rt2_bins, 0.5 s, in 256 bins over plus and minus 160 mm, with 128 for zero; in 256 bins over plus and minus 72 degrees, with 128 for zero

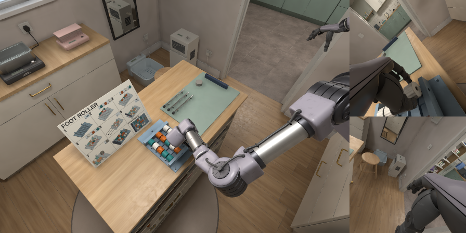R 487 -386 1201, 0 0 -100, 100 0 0, 96, tips 15 -12 123, 26 105 124, 5 106 125, -16 106 122, -40 102 103. L 335 496 920, 12 5 -99, -57 82 -2, 18, tips 15 -23 124, 22 -68 126, 5 -44 66, -12 -42 59, -28 -39 53. Base. Camera -110 738 1837, 54 -22 -81, -37 -93 0

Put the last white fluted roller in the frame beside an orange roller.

0 128 128 128 128 128 128 0 128 128 128 128 128 128 128 128 128 128 128 128 128 128 128 126 128 116 129 126 126 246 128 128 128 128 128 128 128 128 128 128 128 128 128 128 128 128 128 128
